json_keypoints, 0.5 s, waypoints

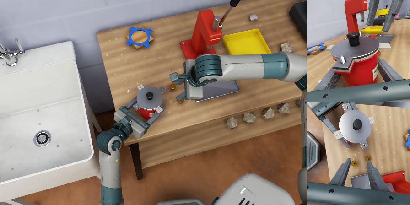R 571 19 128, 26 21 -94, 97 -7 25, 48. L 577 116 43, 69 -67 -25, -70 -72 0, 89. Base. Camera 75 168 1055, 44 -5 -90, -9 -100 1
{"right": {"points": [540.5, -5.8, 240.8, 538.3, 21.6, 119.1, 604.2, 16.7, 135.9]}, "left": {"points": [493.3, 196.4, 73.3, 538.8, 76.6, 42.8, 614.5, 154.7, 42.8]}, "base": [0.0, 0.0, 0.000]}

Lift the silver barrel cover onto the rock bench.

{"right": {"points": [488.5, 69.6, 250.2, 540.7, 141.5, 162.6, 580.1, 86.0, 167.1]}, "left": {"points": [493.5, 196.0, 74.0, 542.2, 79.7, 43.2, 611.1, 150.6, 42.9]}, "base": [0.0, 0.1, 0.000]}
